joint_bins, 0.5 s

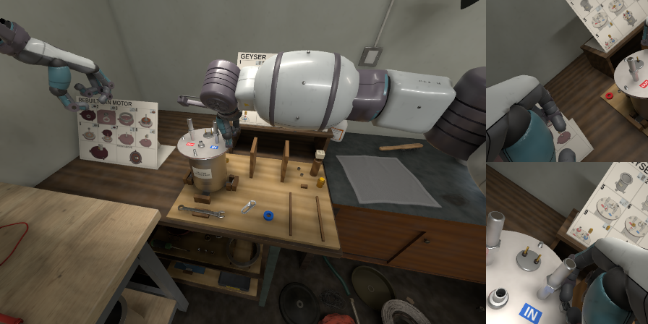R joints 124 15 -92 100 -123 85 -93, 737 161 227, 1 1 -100, 100 0 1, 0, tips 15 43 133, 34 64 135, 9 56 91. L joints 101 87 -49 109 89 -76 11, 633 514 370, 0 1 -100, -98 20 0, 16, tips 24 -33 133, 26 -83 135, 8 -55 93. Torso joints 416. Base. Head 11 40. Camera 227 16 578, 76 14 -64, 19 -98 0

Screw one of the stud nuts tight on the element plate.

128 128 128 128 128 128 128 0 132 127 128 125 130 128 128 128 128 128 128 128 128 128 128 127 33 128 128 128 128 128 128 128 128 128 128 128 128 128 128 128
